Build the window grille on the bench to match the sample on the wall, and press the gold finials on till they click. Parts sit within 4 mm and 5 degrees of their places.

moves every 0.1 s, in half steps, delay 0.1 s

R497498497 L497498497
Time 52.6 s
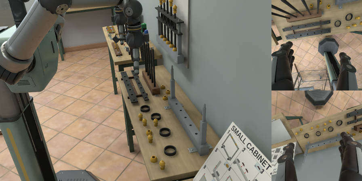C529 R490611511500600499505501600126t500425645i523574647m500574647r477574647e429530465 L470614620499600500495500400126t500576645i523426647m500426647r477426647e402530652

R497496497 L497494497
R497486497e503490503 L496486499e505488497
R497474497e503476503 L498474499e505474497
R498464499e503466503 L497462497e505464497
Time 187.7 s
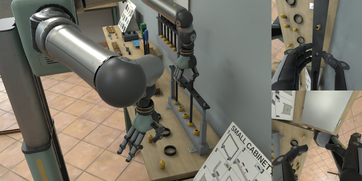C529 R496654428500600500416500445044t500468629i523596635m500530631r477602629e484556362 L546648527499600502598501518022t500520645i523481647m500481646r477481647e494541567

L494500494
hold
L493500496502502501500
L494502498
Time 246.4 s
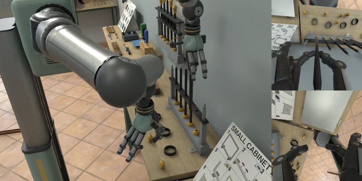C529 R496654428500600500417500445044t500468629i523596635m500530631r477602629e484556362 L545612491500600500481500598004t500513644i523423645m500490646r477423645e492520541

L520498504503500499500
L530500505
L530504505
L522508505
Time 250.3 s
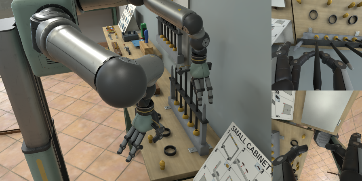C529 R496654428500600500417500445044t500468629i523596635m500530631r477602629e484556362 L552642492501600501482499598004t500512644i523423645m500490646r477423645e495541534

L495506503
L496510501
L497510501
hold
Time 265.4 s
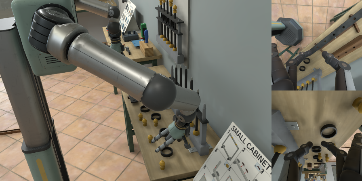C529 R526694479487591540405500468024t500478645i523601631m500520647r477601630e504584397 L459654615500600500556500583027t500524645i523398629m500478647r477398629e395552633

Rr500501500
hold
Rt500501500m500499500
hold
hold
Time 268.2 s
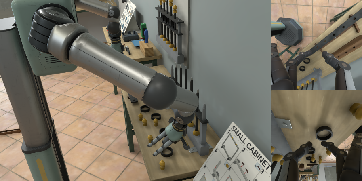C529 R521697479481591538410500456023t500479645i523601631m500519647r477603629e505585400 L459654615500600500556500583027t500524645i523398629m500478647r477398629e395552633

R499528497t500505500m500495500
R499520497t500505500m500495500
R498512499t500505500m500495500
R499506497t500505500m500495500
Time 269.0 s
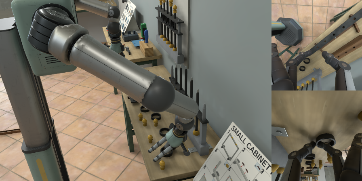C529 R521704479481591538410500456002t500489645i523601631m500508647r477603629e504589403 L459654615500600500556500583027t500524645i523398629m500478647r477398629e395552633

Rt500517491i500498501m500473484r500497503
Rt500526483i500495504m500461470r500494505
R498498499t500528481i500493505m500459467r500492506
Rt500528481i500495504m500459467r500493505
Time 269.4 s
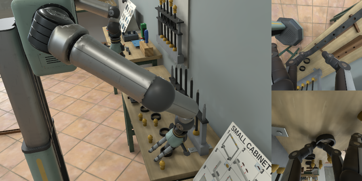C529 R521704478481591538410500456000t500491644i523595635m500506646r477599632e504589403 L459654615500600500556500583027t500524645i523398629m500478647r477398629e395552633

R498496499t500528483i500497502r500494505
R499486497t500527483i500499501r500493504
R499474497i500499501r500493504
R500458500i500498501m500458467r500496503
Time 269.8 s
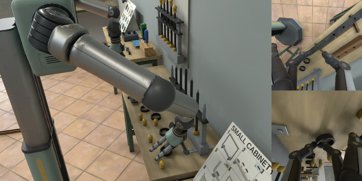C529 R521702478481591538410500456000t500492643i523590639m500506646r477591638e504588402 L459654615500600500556500583027t500524645i523398629m500478647r477398629e395552633

R498446499
R499462497
R499486497
hold
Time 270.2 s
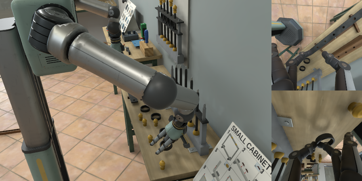C529 R521694479482591538410500456000t500492643i523584643m500506646r477588640e505584398 L459654615500600500556500583027t500524645i523398629m500478647r477398629e395552633

hold
hold
hold
Ri500507495r500507495
hold
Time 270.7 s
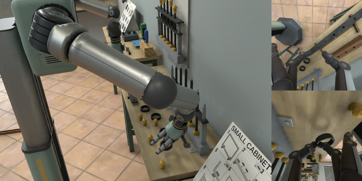C529 R522694479481591538410500456000t500492643i523583643m500506646r477589640e505584398 L459654615500600500556500583027t500524645i523398629m500478647r477398629e395552633

Rr500506495
Ri500507495r500506495
Rr500506495
Ri500507495
Ri500507495r500506495
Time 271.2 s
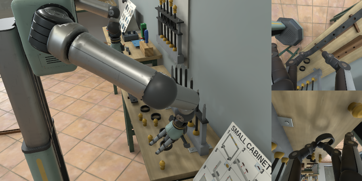C529 R522694479481591538410500456000t500492643i523586642m500506646r477595635e505584398 L459654615500600500556500583027t500524645i523398629m500478647r477398629e395552633

hold
hold
R503484503504502487500
R509466511507504471500
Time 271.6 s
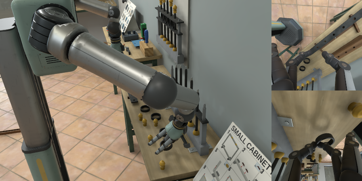C529 R522694479481591538410500456000t500492643i523588641m500506646r477601631e505584398 L459654615500600500556500583027t500524645i523398629m500478647r477398629e395552633

R512452516510504461500
R513446519512504454500
R517442520512504449500e476490455
R517444520512504449500e476496463
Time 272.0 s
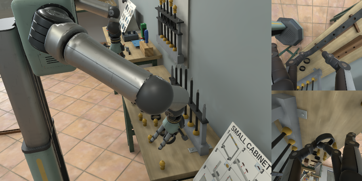C529 R525685483508589545413528459000t500492643i523588640m500507646r477601631e500581388 L459654615500600500556500583027t500524645i523398629m500478647r477398629e395552633

R518444522513504450500e473506471
R518444522513504450500
R519444520513504450500
R517446520513504450500
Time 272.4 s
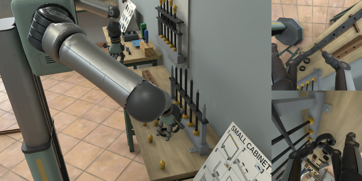C529 R530672488541575552430562466000t500492643i523588640m500507646r477601631e495582381 L459654615500600500556500583027t500524645i523398629m500478647r477398629e396552633

R517446520514504448500
R519446520512506447500
R519448520512506447500
R519450520513504450500e495552542
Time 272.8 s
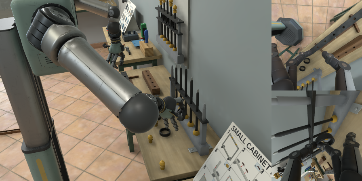C529 R535660493566549556457587475000t500492643i523588640m500507646r477601631e491590382 L459654615500600500556500583027t500524645i523398629m500478647r477398629e396552633

R516458515511504457500e498542539
R509470511507502471500
R503484505505502485500
hold
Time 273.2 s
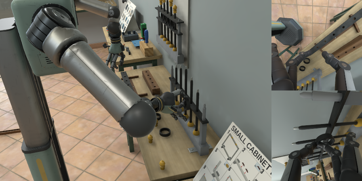C529 R539651497578524558483597482000t500492643i523588640m500507646r477601631e490599389 L459654615500600500556500583027t500524645i523398629m500478647r477398629e396552633

R498498499501500498500
hold
R500500500
R509500505
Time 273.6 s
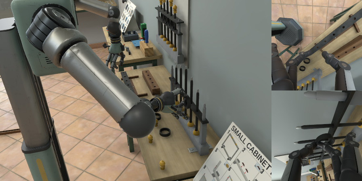C529 R539650497579521557486598483000t500492643i523588640m500507646r477601631e489600390 L459654615500600500556500583027t500524645i523398629m500478647r477398629e396552633

R520500508501500503500
R525500506
R526498504
R522498503
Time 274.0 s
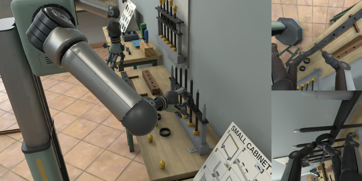C529 R544650499579522557485597484000t500492643i523588640m500507646r477601631e491599392 L459654615500600500556500583027t500524645i523398629m500478647r477398629e396552633

R518498501
R510500501
R506500500
R501502498
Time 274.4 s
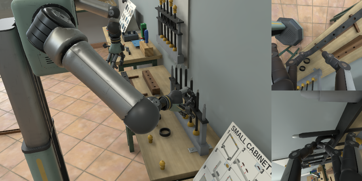C529 R548651500579522557485597484000t500492643i523588640m500507646r477601631e492599393 L459654615500600500556500583027t500524645i523398629m500478647r477398629e395552633

R499504497
hold
hold
hold
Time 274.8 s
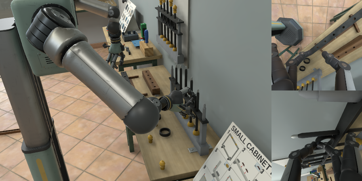C529 R548651500579522557485598484000t500492643i523588640m500506646r477601631e492599393 L459654615500600500556500583027t500524645i523398629m500478647r477398629e395552633

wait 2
Rt500521488m500466477r500502498
Rt500507497i500502499m500487494r500501499
Rt500499500i500501500m500500501r500499500
Rm500501500
Rt500500499r500501499
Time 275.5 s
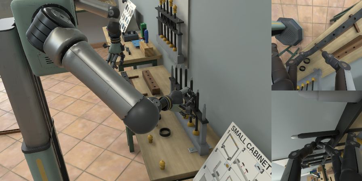C529 R548651500579522557485598484000t500490644i523589640m500507647r477600631e492599393 L459654615500600500556500583027t500524645i523398629m500478647r477398629e396552633

Rt500500499m500501499
Rt500498499m500503499
Rt500493500i500506496m500509499
Rt500488501m500511500r500504497
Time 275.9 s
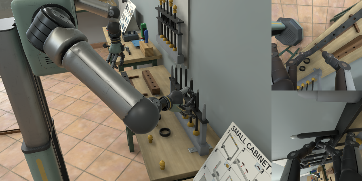C529 R548651500579522557485597484004t500488643i523587641m500509646r477598633e492599393 L459654615500600500556500583027t500524645i523398629m500478647r477398629e396552633

Rt500487501i500511492
Rt500493501i500507495
Rt500499501r500502498
Ri500505496
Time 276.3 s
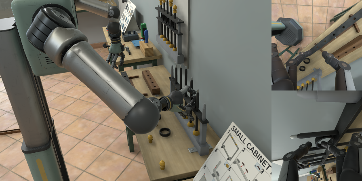C529 R548651500579522557485597484025t500477645i523597634m500519646r477602630e492599393 L459654615500600500556500583027t500524645i523398629m500478647r477398629e396552633

Ri500505495
hold
Ri500503497
hold
hold
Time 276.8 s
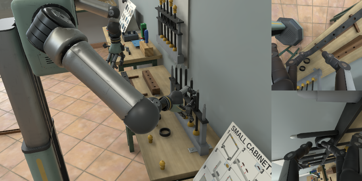C529 R548651500579522557485597484024t500479645i523599632m500520646r477602629e492599393 L459654615500600500556500583027t500524645i523398629m500478647r477398629e395552633

R497498497
R487498496
R476500495i500504496
R467500492
R461498490e492506498
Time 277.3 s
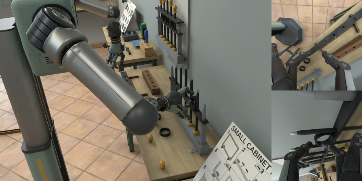C529 R545651500579522557485597484023t500479645i523599632m500520646r477602629e491599392 L459654615500600500556500583027t500524645i523398629m500478647r477398629e395552633

R459498489
R461498492
R469500492
R479500493
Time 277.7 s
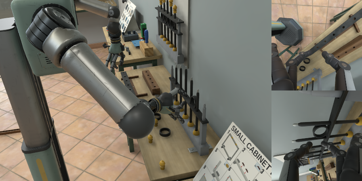C529 R537651498579522557484597484023t500479645i523599632m500520646r477602629e489601391 L459654615500600500556500583027t500524645i523398629m500478647r477398629e396552633

R489500496
R495498496
hold
hold
hold
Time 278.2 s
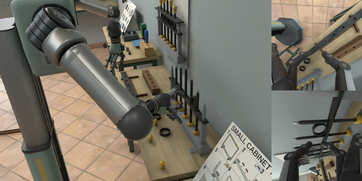C529 R535652497579522557485597484023t500479645i523599632m500520646r477602629e487602390 L459654615500600500556500583027t500524645i523398629m500478647r477398629e396552633

hold
hold
R499500497
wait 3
R493512502500504515500
R491530510501508530500
R489542515502510540500
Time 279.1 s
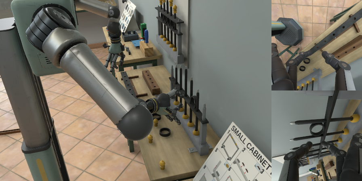C529 R534654498578528556477596484023t500479645i523599632m500520646r477602629e487602391 L459654615500600500556500583027t500524645i523398629m500478647r477398629e396552633

R486550519502510549500
R484550518501510551500
R484552518501512552500
R486552519501512552500
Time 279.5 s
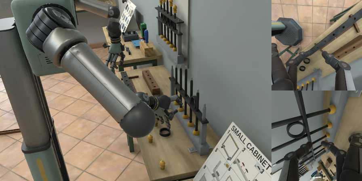C529 R531666502568554550444582488023t500479645i523599632m500520646r477603629e489601392 L459654615500600500556500583027t500524645i523398629m500478647r477398629e396552633

R486552517502510553500e510498514
R486554517502510553500e507508523
R486554517500512554500
R485556516500512554500
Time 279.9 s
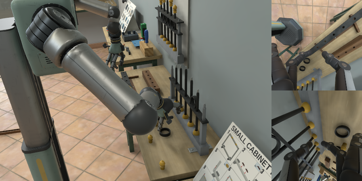C529 R528678507547576545416555495023t500479645i523599632m500520646r477603629e491601395 L459654615500600500556500583027t500524645i523398629m500478647r477398629e396552633

R487556515502510553500
R487556515502510553500
R485552514501510551500
R488540513500508542500
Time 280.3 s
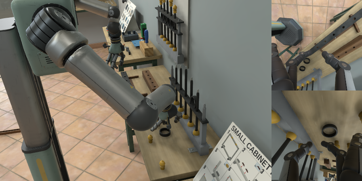C529 R525691510518589543402518504023t500479645i523599632m500520646r477603629e492606406 L459654615500600500556500583027t500524645i523398629m500478647r477398629e396552633

R491526508499506529500
R495514503
hold
R497498497500500500500
